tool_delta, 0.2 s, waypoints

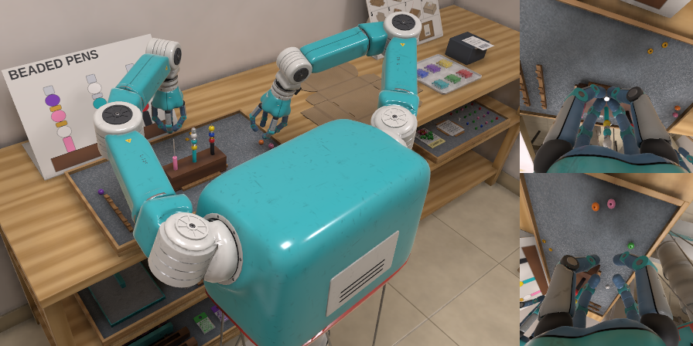R 56 794 1122, -28 96 8, 13 12 -98, 31, tips 0 -22 124, 22 0 124, 0 22 123, -22 0 123. L -196 789 1104, 1 100 1, -11 0 99, 8, tips 0 11 123, 10 0 123, 0 -10 123, -11 0 123. Base. Camera 930, 4 65 76, 100 -6 0

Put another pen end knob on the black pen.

R483503503504487488500t500500500i500500500m500500500r500500500 L463491465500500494492t500494497i492501496m500507497r508501496 B500500500
